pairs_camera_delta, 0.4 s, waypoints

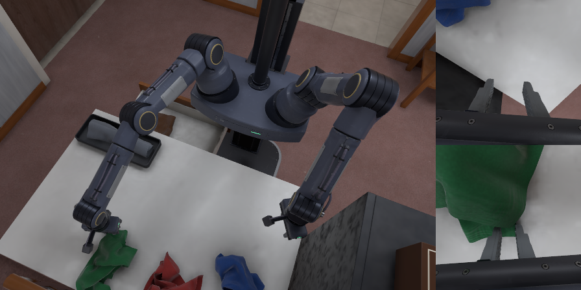R -381 304 1096, -4 48 88, -100 -9 0, 20. L 215 260 993, -4 47 88, -15 -88 46, 44. Base. Camera 1940, 5 -47 -88

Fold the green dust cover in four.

R: position x=+5 y=+1 z=+3 rotation rx=+0.5 ry=-0.1 rz=+0.0 grip=-8 | L: position x=+0 y=+0 z=+0 rotation rx=+0.1 ry=-0.2 rz=-0.4 | base forward=+0 left=+0 turn_left=+0.0
